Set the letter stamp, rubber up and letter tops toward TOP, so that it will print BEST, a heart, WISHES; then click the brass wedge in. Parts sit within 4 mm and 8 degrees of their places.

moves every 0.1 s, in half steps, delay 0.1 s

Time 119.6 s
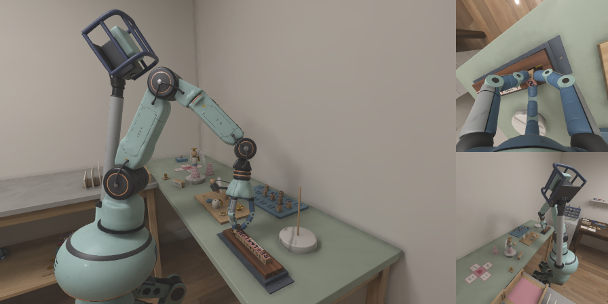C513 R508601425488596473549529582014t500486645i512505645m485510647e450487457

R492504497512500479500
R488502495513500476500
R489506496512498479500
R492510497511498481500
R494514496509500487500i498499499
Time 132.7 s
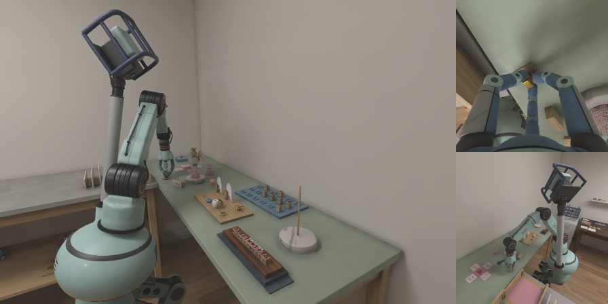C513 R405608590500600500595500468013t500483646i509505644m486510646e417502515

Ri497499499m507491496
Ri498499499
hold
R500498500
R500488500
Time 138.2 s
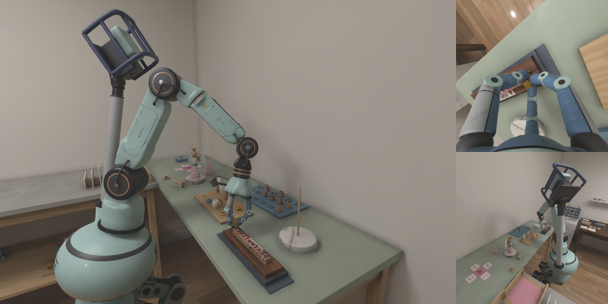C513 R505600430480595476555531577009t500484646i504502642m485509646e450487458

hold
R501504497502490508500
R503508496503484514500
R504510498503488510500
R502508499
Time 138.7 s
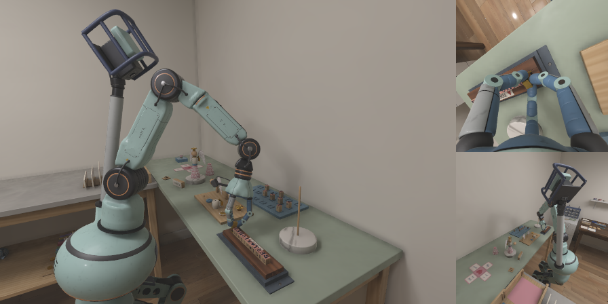C513 R505601429477594476549533581009t500484646i504502642m485509646e453488457

R503504501500500496500
R503502501505500491500
R497502499513500480500
R491502495522502472500
R488504495525502470500
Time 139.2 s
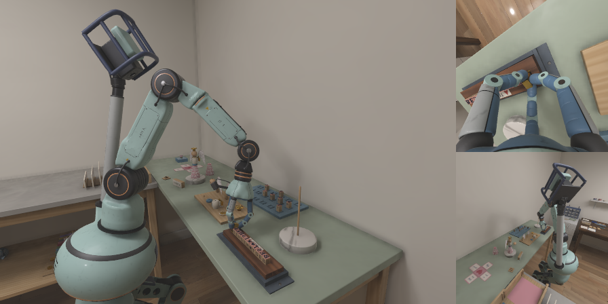C513 R506603429483596480549526583009t500484646i504502642m485508646e451487457

R490506494525500474500
R493506495522500485500
R496504495514502493500
R497504499505500496500
R499502503496500497500
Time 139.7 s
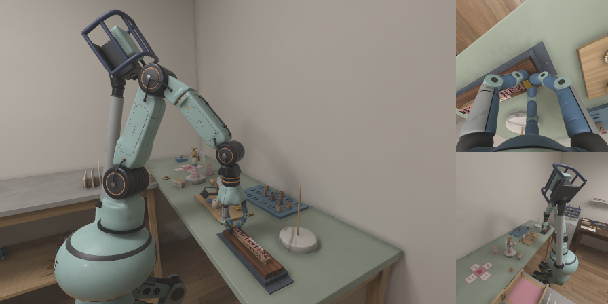C513 R504604428501600499552500585009t500484646i504502642m485508646e444484455

hold
hold
hold
Rt500504499i499500500m504495498
Rt500499500i500500501m501500500
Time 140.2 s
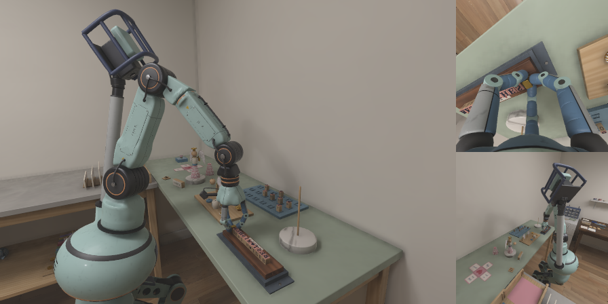C513 R504604428503600498552500585009t500484646i504502642m485508646e443484455

Rt500498500i502501500m498501500
Rt500496500i504502500m496502500
Rt500494500i511506502m494503500
Rt500494500i512507503m494503500
Rt500496500i511507503m498501500
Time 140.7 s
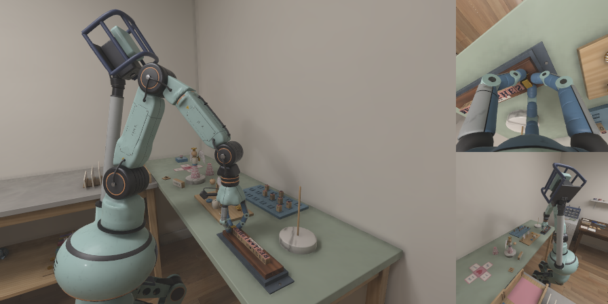C513 R504604428502600498552500585018t500479647i508504643m482511646e443484455

Rt500499500i507505502
R500496500t500501500i504503501
R498490501i503502501
R501482497
R506474490501500502500
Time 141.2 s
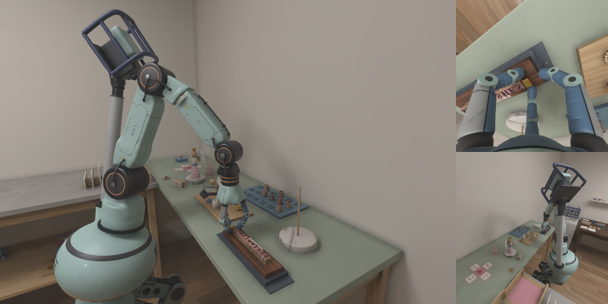C513 R504603428503600498552500585030t500476647i519511646m480512646e442483455

R508476489502500504500t500505500i496498500m503498500
R504486494504500505500i496498500
Rt500505500i496498500m503498500
Rt500505500i496498500m503498500
R500504500t500505500i496498500m503498500
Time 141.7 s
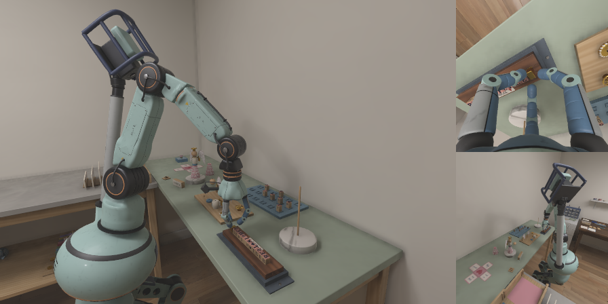C513 R505599427500600500552499585023t500481646i517510646m482510646e442483455

R500506500t500505500i496498500m503498500
Rt500505500i496498500m503498500
Rt500505500i496497500m504498500
Rt500505500i496497500
Rt500505500i496497500m504498500
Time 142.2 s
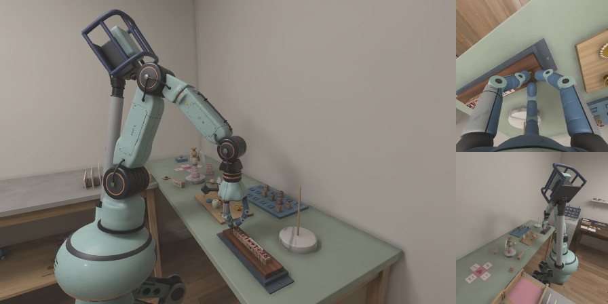C513 R505600427500600500552500585011t500489647i512507647m486508646e442483455

Rt500505500i496498500m504498500
Rt500504500i495498500m504498500
R500504500i495497500m504498500
R500510500m504498500
R500514500m504497500
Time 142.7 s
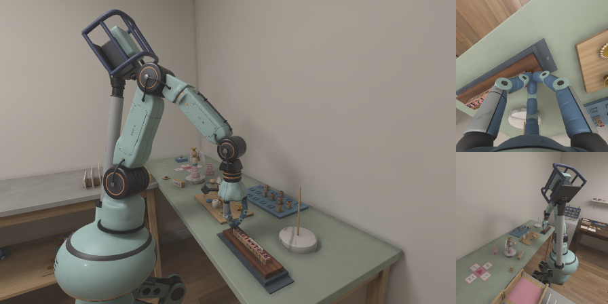C513 R505600427500600500552500585001t500494647i507505648m491505647e442484455

R501518502m505497499
R499524503t500517490i477486483m520488486
R500526500t500532476i461477460m536479464
R500530500t500541462i455473437m543475443
R502530504i456473438
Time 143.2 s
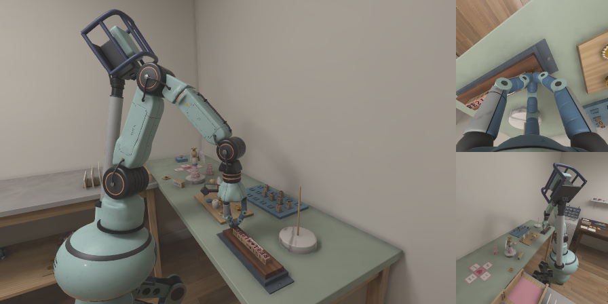C513 R505600426501600500552500585000t500496646i505504648m494504646e443484455

R502530504t500538464i456473439m541475446
Rt500538465i456473440
R502532504
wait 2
R503502501
R504498503t500537466i457473442m540475448
R501490502t500524479i467479462m531481466
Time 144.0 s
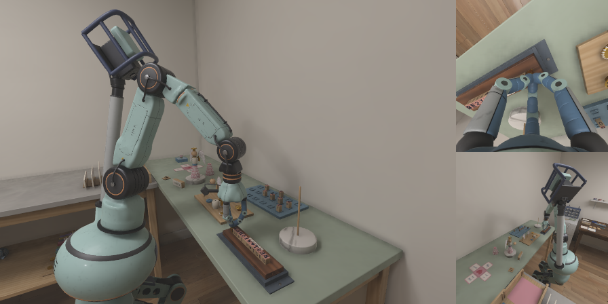C513 R505601427500600500552500585000t500497645i504504647m495504645e443484455

R498474501t500495496i494495489m503497492
R500450500498502496500t500473501i522511499m479511501
R500430500498502492500t500472503i524514501m476514503
R500410504497500484500t500477504
R500400509496500478500t500490501
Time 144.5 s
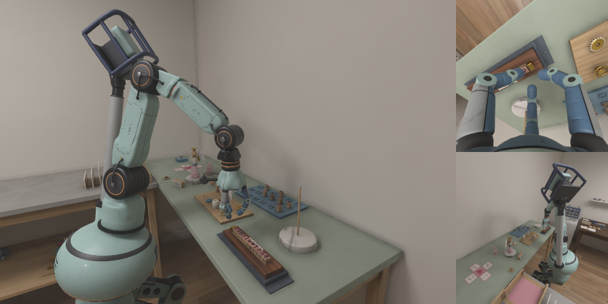C513 R505588427505600499553498585036t500472646i521513646m478513646e436481457

R502416521497500475500
R506446530495500476500i502501500
R508474530497500484500
R504492522
R503500510501500497500
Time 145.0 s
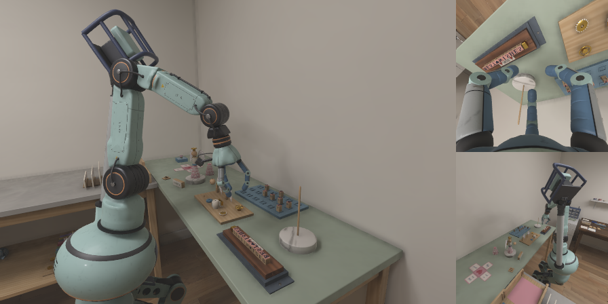C513 R506572433523597496552491585052t500466647i529517647m471517647e417478464

hold
hold
hold
hold
hold
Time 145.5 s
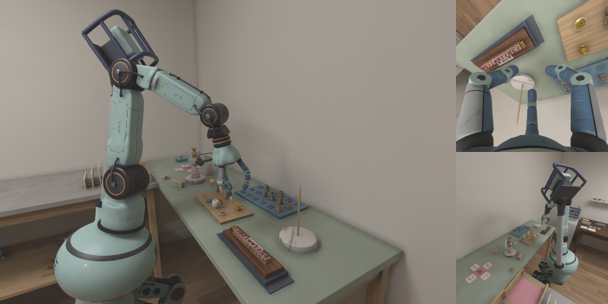C513 R506572434524597496552491585052t500466647i529517647m471517647e416478464

hold
hold
hold
hold
hold
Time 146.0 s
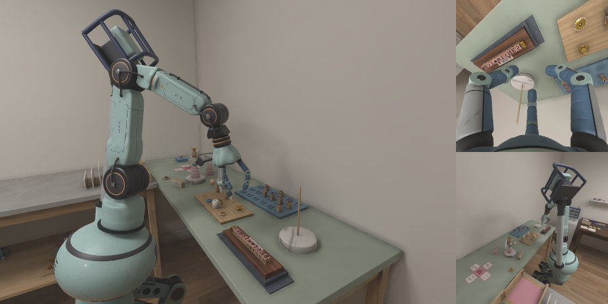C513 R506572434524597496552491585052t500466647i529517647m471517647e416478464

done
